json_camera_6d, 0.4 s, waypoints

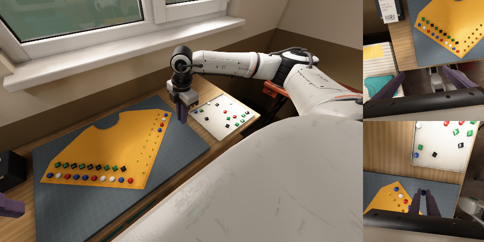R 3 -8 594, 1 65 76, 60 60 -52, 16. L -346 186 213, 0 65 76, 80 -46 40, 128. Base. Camera 1323, 0 -65 -76
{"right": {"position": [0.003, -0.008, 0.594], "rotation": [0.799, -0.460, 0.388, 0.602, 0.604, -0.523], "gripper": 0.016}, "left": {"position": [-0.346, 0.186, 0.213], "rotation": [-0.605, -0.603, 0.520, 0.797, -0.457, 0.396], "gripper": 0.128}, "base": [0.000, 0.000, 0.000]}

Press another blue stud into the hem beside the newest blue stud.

{"right": {"position": [-0.079, 0.022, 0.571], "rotation": [0.798, -0.456, 0.393, 0.602, 0.606, -0.519], "gripper": 0.000}, "left": {"position": [-0.346, 0.186, 0.213], "rotation": [-0.605, -0.603, 0.520, 0.797, -0.458, 0.395], "gripper": 0.128}, "base": [0.000, 0.000, 0.000]}
